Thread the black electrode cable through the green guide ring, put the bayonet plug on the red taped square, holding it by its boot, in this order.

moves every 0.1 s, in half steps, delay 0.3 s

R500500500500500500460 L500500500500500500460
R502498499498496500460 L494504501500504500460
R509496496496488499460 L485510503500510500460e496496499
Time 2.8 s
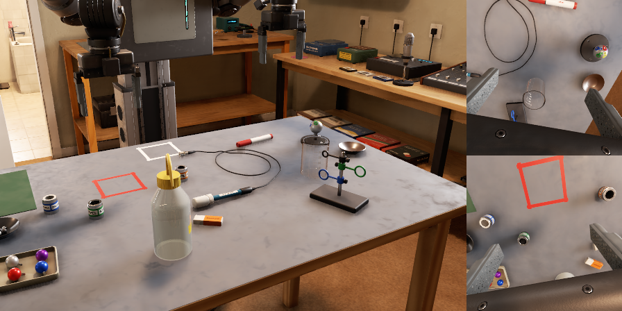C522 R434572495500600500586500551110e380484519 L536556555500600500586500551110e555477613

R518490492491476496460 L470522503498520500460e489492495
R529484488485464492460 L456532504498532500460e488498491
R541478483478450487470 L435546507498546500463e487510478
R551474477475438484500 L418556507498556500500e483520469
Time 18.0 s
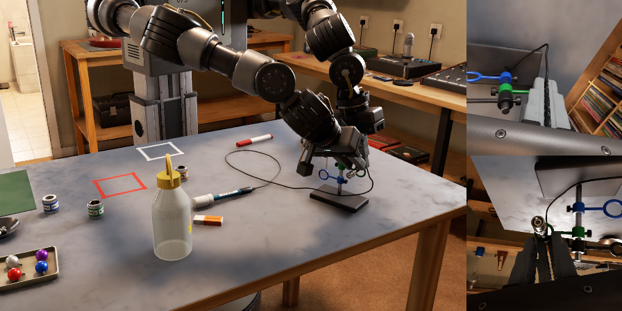C522 R571599475562568540429526566020e472529480 L575601479521597484570474433003e553519549

hold
R500500500
hold
hold
L500498500
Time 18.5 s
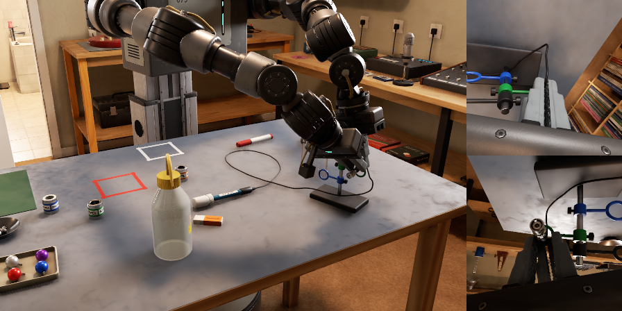C522 R572600476562568539430526566020e473530481 L575601479521597484570474433003e553520549

hold
hold
hold
R500500500500500500480
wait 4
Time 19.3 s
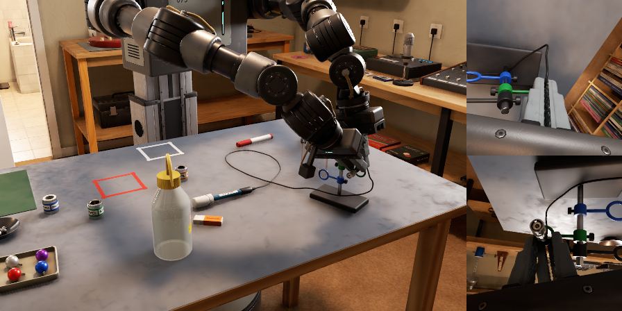C522 R572600476562568539430526566020e473530481 L575601479521597484570474433003e553520549

hold
hold
hold
L499498502500500500510
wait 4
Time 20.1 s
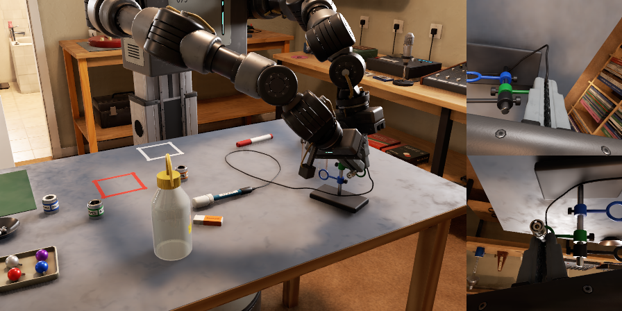C522 R572600476562568539430526566007e473530481 L575601479521597484570474433003e553519549

hold
L500496500
L500492504
R498500499 L505484510
R493500495 L508476518
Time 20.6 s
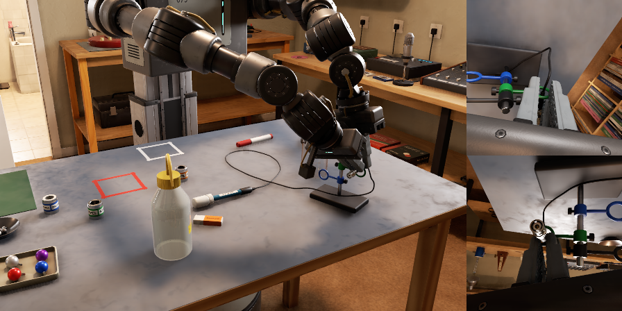C522 R572600476562568539430526566007e474530481 L575601479521597484570474433013e553519550

R486500486 L509464527
R477500476 L512452535
R469500469 L518444543
R463500469 L520438553e558436544
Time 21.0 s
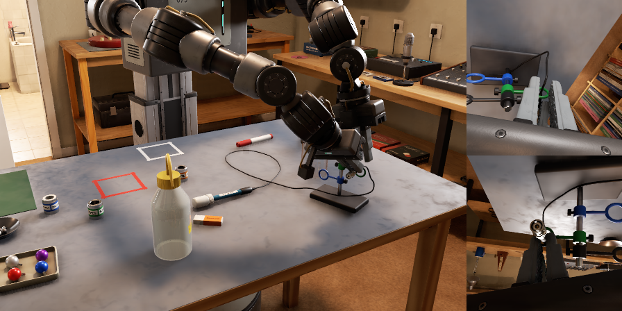C522 R571600475562568539430526566007e473530481 L576597482521597484570474433013e557515551

R455498476 L520438553
R445492492499502502500e442468467 L520442548
R434486511500504504500e424460462 L515456538
R421482532502504505500e412458462 L510470525
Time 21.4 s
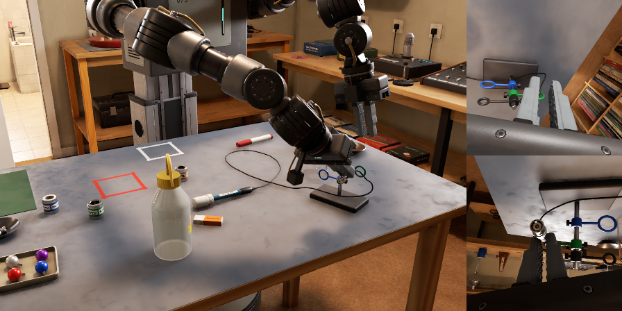C522 R564600469562568539430526566007e468530478 L580585491521596484569474433013e570503560

R417480543502504505500 L503484514
R411480547502506505500
R409484548504506506500 L499498502
R409488547504506506500
